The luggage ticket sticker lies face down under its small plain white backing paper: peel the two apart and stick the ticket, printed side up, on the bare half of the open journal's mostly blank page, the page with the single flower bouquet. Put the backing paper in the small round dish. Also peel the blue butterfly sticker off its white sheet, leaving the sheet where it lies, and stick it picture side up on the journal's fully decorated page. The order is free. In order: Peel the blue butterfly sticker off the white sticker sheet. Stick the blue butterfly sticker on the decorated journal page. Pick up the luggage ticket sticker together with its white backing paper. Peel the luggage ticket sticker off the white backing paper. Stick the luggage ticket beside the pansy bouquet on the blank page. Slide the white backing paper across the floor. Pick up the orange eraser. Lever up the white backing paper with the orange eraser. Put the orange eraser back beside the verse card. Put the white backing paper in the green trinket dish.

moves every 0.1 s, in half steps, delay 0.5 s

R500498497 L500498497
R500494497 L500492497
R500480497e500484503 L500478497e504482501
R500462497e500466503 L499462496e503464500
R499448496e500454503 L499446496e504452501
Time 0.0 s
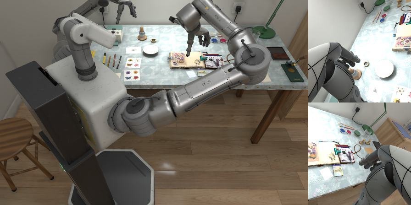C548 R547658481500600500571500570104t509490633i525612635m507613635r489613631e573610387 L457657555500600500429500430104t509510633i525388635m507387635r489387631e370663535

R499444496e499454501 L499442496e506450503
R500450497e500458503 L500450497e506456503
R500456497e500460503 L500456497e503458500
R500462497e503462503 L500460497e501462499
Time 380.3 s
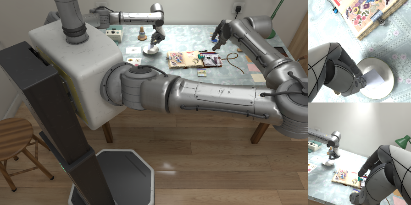C548 R560631452467591526509476597024t514523635i516579636m507547580r489543571e574590326 L494713575442581509419443487000t518453633i519443636m507452568r489454560e423646533

Lt493482492
Lt493482492
Lt493482492
Lt493482492
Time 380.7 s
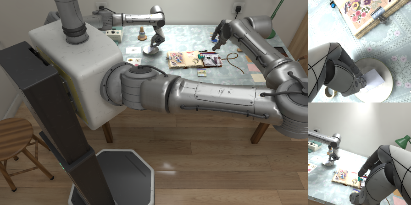C548 R560631452467591526509476597024t514523635i516579636m507547580r489543571e573590326 L493718575442581502419442487000t518453633i519443636m507452568r489454560e426648532

Lt493482492
Lt493482492
Lt493482492
Lt493482492
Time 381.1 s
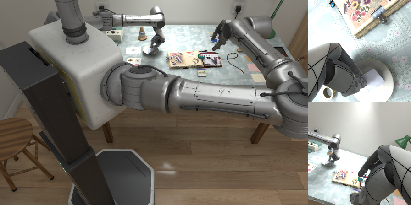C548 R560631452466591526509476597024t514523635i516579636m507547580r489543571e573590326 L494719575442581502419443487000t518453633i519443636m507452568r489454560e426648532

Lt493482492
Lt493482492
Lt493482492
Lt494487495i502517493
Lt498496498i501506498
Lt500501500i501500500
L498498499i501499500
Lt500501500
Li500500499
Lt500503500i500498499
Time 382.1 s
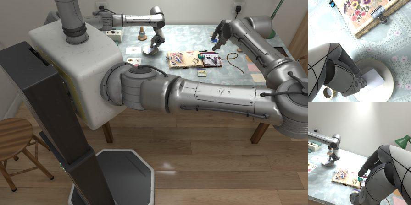C548 R560631452466591526509476597024t514523635i516579636m507547580r489543571e573590326 L493719575442581502419443487000t518453633i518443635m507452568r489454560e426649532

Lt499508500i499492499m500501503r500501503
Lt498511501i498491500m500501505r500502506
Lt498507501i498495500m500503506r500502508
Lm500501507r500502507
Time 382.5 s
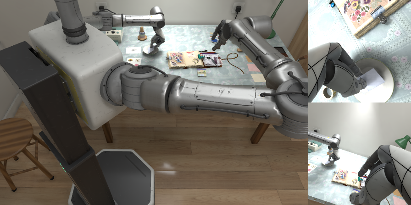C548 R560631452466591526509476597024t514523635i516579636m507547580r489543571e573590326 L493719575442581502419443487000t518455633i519441636m507452568r489454560e426649532

Lt500500501m500500505r500501505
Lm500499504
Lm500499504
Lm500500502r500500501
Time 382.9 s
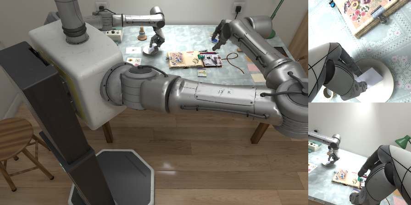C548 R560631452466591526509476597024t514523635i516579636m507547580r489543571e573590326 L493719575442581502419443487002t517462633i518435635m507453570r489455563e426649532

Lm500500502
hold
L502496499
L506494500
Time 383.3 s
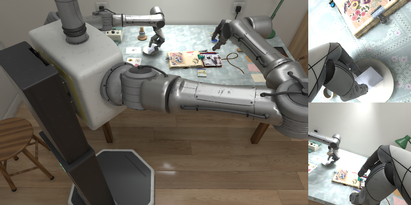C548 R560631452466591526509476597024t514523635i516579636m507547580r489543571e573590326 L493719575442581502419443487006t516465634i517433635m507454577r489457570e426649532

L513492500
L515492500
L517492501
L517492501
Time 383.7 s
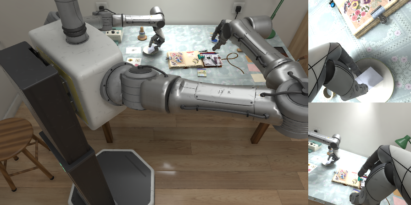C548 R560631452466591526509476597024t514523635i516579636m507547580r489543571e573590326 L493719575442581502419443487005t516465634i517434635m507454580r489457571e426649532

L515488502
L515482500
L513470500
L510458499
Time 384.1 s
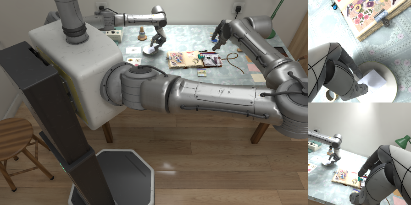C548 R560631452466591526509476597024t514523635i516579636m507547580r489543571e573590326 L496718576442581502419443487005t516465634i517434635m507454580r489457571e429648531

L506442500
L502434499
L500438500
L498450501
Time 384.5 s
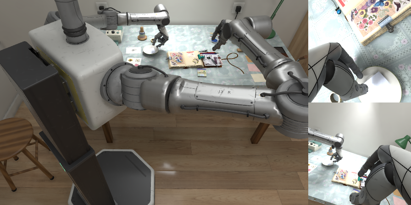C548 R560631452466591526509476597024t514523635i516579636m507547580r489543571e573590326 L500715576442581502419443487005t516465634i517434635m507454580r489457571e434646530

L499470498
hold
L498498499
hold
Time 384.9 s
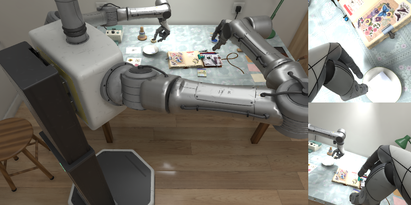C548 R560631452466591526509476597024t514523635i516579636m507547580r489543571e573590326 L502704576442581502419443487005t516465634i517434635m507454580r489457571e434642532

L495496497t500503500i500498501
L487480485500498494500t499506500i499494501
L479464473500494485500t499509500i500491500e436498517
L470448461499490477500t498510500i499490500e413498522
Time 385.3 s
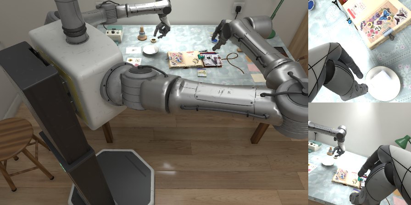C548 R560631452466591526509476597024t514523635i516579636m507547580r489543571e573590326 L502699576442581502419443487005t516465634i517434635m507454580r489457571e433639533

L463440453500488473500t498511500i500489500e401500519
L455436440502488470500t498511500i500489500
L452440431501486468500t498511500i500489500
L449446421500486466500t499509500i500491500
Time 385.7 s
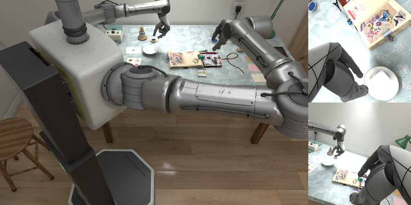C548 R560631453466591526509476597024t514523635i516579636m507547580r489543571e573590326 L501696575444583502418445486011t515469634i516430636m507453580r489457571e431639534

L448454415500486466500
L443462408502486466500
L442468405502484466500
L448472409503486468500
